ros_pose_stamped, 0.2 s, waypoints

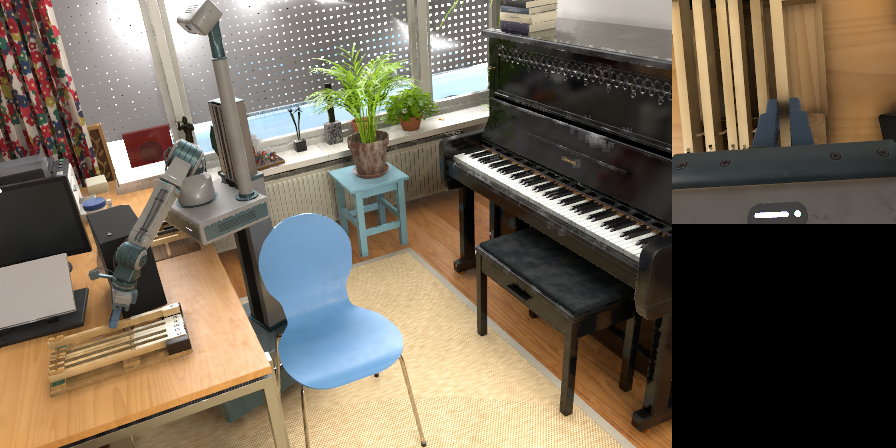R 580 406 84, 45 -15 -88, -32 -95 0, 10. Base. Camera 897 2016 1039, -53 -72 -44, -76 63 -12
pose: {position: {x: 0.5798, y: 0.4056, z: 0.0838}, orientation: {x: 0.957, y: -0.156, z: 0.242, w: 0.040}}
gripper: {position: 0.0105}
base: {forward: 0.0000, left: 0.0000, turn_left: 0.000}

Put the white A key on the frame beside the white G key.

pose: {position: {x: 0.5798, y: 0.4058, z: 0.0788}, orientation: {x: 0.957, y: -0.158, z: 0.239, w: 0.041}}
gripper: {position: 0.0005}
base: {forward: 0.0009, left: 0.0000, turn_left: 0.001}
